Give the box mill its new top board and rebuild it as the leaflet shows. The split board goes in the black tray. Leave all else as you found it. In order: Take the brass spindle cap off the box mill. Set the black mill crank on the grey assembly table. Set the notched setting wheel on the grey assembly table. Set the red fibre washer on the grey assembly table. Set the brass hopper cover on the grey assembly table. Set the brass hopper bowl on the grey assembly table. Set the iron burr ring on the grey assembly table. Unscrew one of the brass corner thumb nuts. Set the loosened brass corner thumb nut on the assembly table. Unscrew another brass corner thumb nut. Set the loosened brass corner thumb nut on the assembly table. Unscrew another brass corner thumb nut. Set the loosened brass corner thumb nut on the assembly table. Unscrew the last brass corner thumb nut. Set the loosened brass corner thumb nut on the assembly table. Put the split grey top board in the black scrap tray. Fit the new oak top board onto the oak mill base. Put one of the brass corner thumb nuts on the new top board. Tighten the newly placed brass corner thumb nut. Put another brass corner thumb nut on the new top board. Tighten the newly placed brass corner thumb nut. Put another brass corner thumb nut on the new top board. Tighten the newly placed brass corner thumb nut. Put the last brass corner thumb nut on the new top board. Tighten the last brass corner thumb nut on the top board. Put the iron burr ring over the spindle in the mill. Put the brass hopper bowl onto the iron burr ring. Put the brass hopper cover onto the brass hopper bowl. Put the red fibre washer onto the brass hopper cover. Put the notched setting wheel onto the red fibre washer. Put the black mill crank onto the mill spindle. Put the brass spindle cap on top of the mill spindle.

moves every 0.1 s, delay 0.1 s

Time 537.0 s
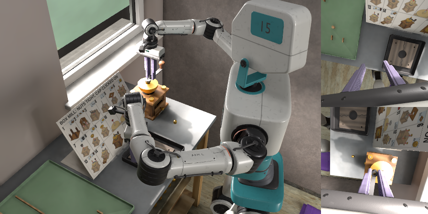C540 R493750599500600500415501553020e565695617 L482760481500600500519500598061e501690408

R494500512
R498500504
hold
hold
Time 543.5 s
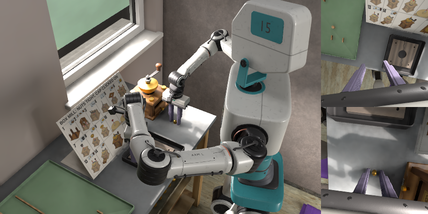C540 R525805576500600500417500555032e578714622 L482760481500600500519500598061e501690408

hold
hold
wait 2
R500484500500508500500
R500467500500517500500
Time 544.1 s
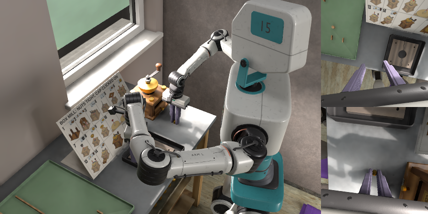C540 R525805576500600500417501556016e578714622 L482760481500600500519500598061e501690408

R498455502500524500500
R496451505501528500500
R491451508500529499500e500482501
R486453512500530499500e497483499
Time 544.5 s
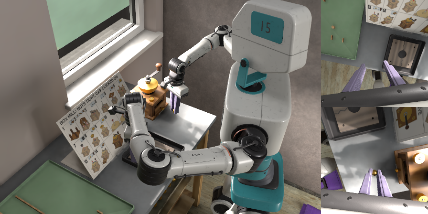C540 R523785577499600500444499583016e581708624 L482760481500600500519500598061e501690408

R480457517500530500500e495485498
R476461521500530500500
R472465524500529500500
R469469526500528500500
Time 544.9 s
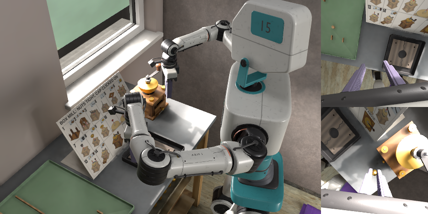C540 R514766585500600500486500599016e580702623 L482760481500600500519500598061e501690408

R468471528501527500500
R467472528501527500500
R468473528501527500500
R469473527501526500500
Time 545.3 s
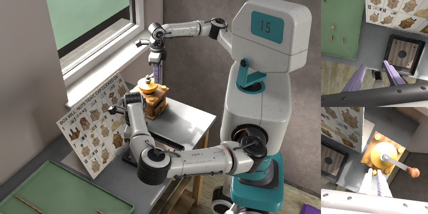C540 R500754597501600499527500596016e572697620 L482760481500600500519500598061e501690408

R475478522501521501500
R481484516501515501500
R490492509
R497498503501502500500
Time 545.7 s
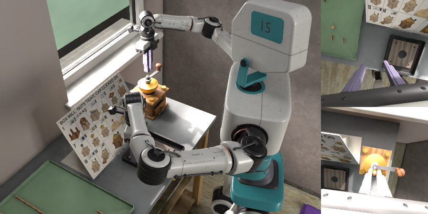C540 R490745606500600500553500585016e564693615 L482760481500600500519500598061e501690408

hold
R500500500
hold
hold
R500507501
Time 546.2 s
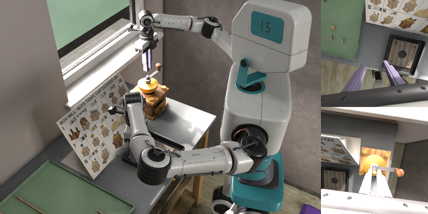C540 R490745606501600501553499585016e563693615 L482760481500600500519500598061e501690408

R500514501
R500515501499501501500
R500512501
R500509500
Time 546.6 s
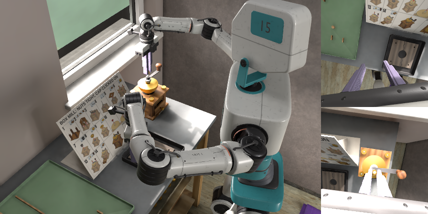C540 R490750606500600500554500584016e564695616 L482760481500600500519500598061e501690408

R500507500
R500506500e500498500
R500505500
R500503500
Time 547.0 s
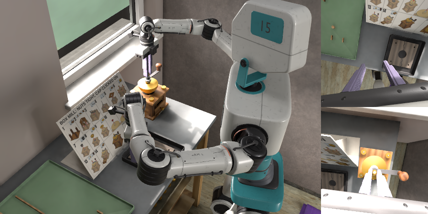C540 R490753606500600500554500584016e564696616 L482760481500600500519500598061e501690408

hold
hold
hold
R500503500
R500506501
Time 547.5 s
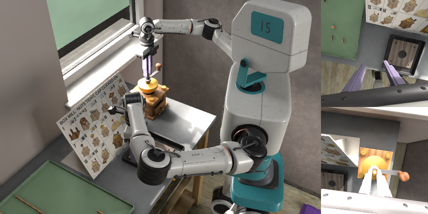C540 R490754606500600500554501584016e564696616 L482760481500600500519500598061e501690408

R500507501
R500510501
R500513501
R501515501
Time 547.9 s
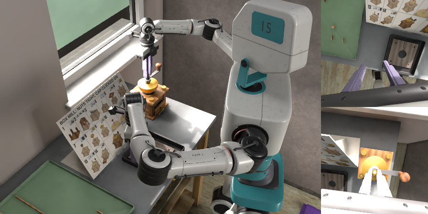C540 R490754606499600500554501584016e564696616 L482760481500600500519500598061e501690408

hold
R501515502
hold
hold
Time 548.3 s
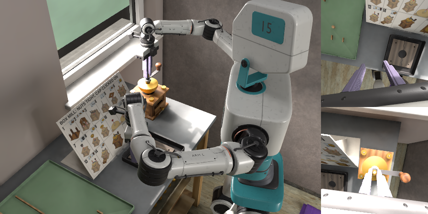C540 R490755606498600500554501584016e564696616 L483760481500600500519500598061e501690408

R501510502
R501506502
R501502502
R501498501
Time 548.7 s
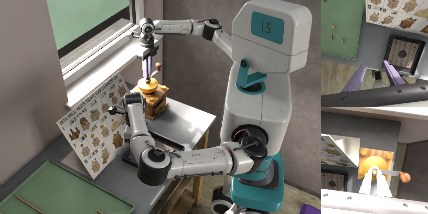C540 R490755606499600499554501584016e564696616 L482760481500600500519500598061e501690408

R501494501501500499500
R500491501
R500492500
hold
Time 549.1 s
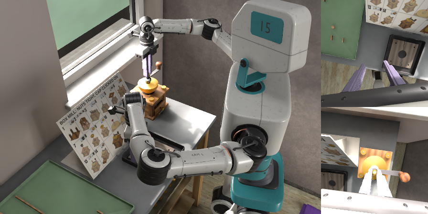C540 R490753606500600500554500584016e564695616 L482760481500600500519500598061e501690408

hold
hold
R500501500
R500504500
R500505500
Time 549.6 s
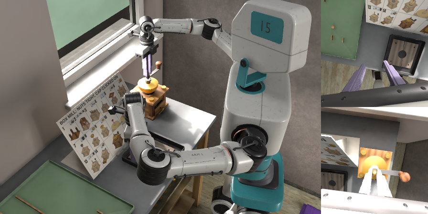C540 R490753606500600500554500584016e564695616 L482760481500600500519500598061e501690408

R500505500500500500516
hold
hold
hold
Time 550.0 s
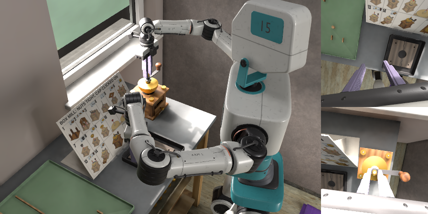C540 R490754606500600500554500584031e564696616 L482760481500600500519500598061e501690408

hold
hold
R503486502
R507472504500500500540
R515465510500500500540
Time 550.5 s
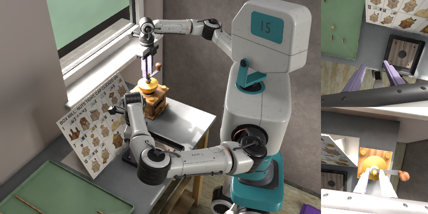C540 R490752607500600500554500584032e564695616 L482760481500600500519500598061e501690408

R523466516500500500540
R530472522500500500540
R534478525500500499540
R537484526500500499528
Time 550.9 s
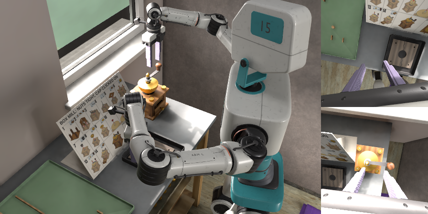C540 R500738613499600500554500584072e572691619 L482760481500600500519500598061e501690408

R538488527
R538492527
R536494526
R528499520
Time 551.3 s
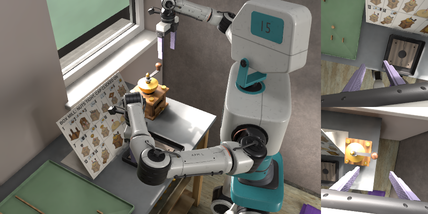C540 R516732625500600500554500584100e586692624 L482760481500600500519500598061e501690408

R519505513
R509505507
R503502503
hold
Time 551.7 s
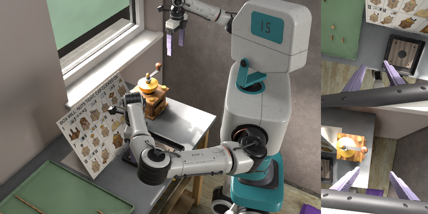C540 R525733631500600500554500584100e594695626 L482760481500600500519500598061e501690408

hold
hold
hold
hold
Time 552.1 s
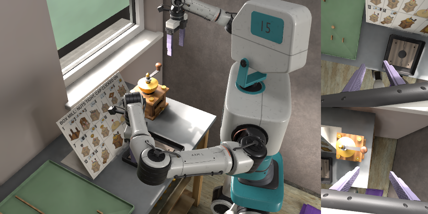C540 R525733631500600500554500584100e594695626 L482760481500600500519500598061e501690408

hold
hold
hold
hold
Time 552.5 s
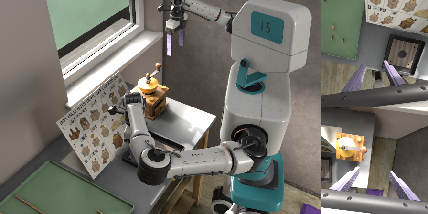C540 R525733631500600500554500584100e594695626 L482760481500600500519500598061e501690408

done
